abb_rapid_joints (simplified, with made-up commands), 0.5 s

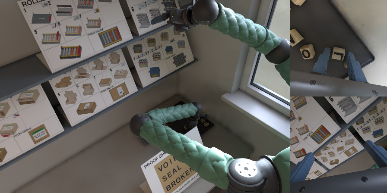R joints 115 -14 -52 80 56 -92 86, 589 440 945, 69 52 -51, 29 -84 -46, 110. L joints 82 42 -110 99 79 -66 -53, 761 211 41, 0 0 -100, -92 40 0, 36. Torso joints 870. Base. Camera -372 644 1442, 74 -8 -67, -15 -99 -5
T_ROB_R: MoveAbsJ [114.9,-14.5,-52.3,79.7,56.5,-92.5,85.7], v10, fine, tool0;
T_ROB_R: g_MoveTo 110.0;
T_ROB_L: MoveAbsJ [81.9,42.1,-110.1,98.5,78.6,-65.7,-53.3], v10, fine, tool0;
T_ROB_L: g_MoveTo 36.0;
Set_torso [869.6];
Set_base [0.0,0.0,0.0];

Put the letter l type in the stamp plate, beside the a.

T_ROB_R: MoveAbsJ [114.9,-14.5,-52.3,79.8,56.5,-92.5,85.7], v10, fine, tool0;
T_ROB_L: MoveAbsJ [80.8,41.7,-110.1,97.6,78.0,-65.0,-53.5], v30, fine, tool0;
T_ROB_L: g_MoveTo 0.0;
